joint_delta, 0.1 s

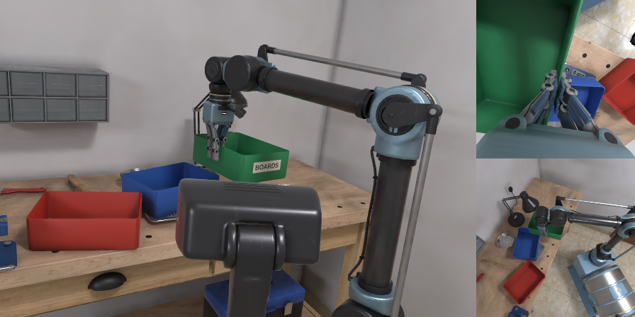R joints -63 1 85 -1 89 9, 513 494 214, 0 0 -100, -81 59 0, 3. Camera -620 128 540, 93 24 -27, 27 -96 9

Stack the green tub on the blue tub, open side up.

R458539496500501521498
